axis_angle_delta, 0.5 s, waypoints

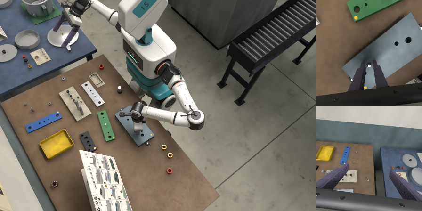R 445 -281 384, 68 -7 -73, -10 -99 0, 128. L 321 309 45, 0 0 -100, -49 -87 0, 23. Base. Camera 693 858 1453, -35 -38 -86, -80 59 7

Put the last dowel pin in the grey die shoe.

right position: 5.3 1.4 -1.9; rotation: 0.07 0.34 0.94 0.9; gripper: 8.8
left position: 0.1 -0.1 5.4; rotation: -0.20 -0.97 0.12 0.2
base: 0.0 0.0 0.0
